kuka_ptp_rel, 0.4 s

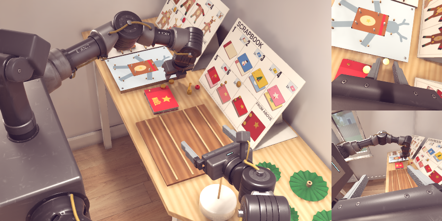R joints 59 42 -25 119 -60 26 -100, 460 -103 320, -3 98 -19, 100 4 3, 110. L joints 97 22 -127 51 -81 -1 26, 650 476 49, 2 52 -85, 100 -4 0, 34. Torso joints 631. Camera 60 -712 1078, 31 66 -68, 91 -42 1

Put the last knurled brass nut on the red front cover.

R: PTP_REL {A1 -0.06, A2 0.07, A3 0.07, A4 0.07, A5 0.04, A6 0.04, A7 0.02}
L: PTP_REL {A1 -2.52, A2 -0.08, A3 -0.35, A4 -2.10, A5 2.18, A6 -0.43, A7 -0.69}
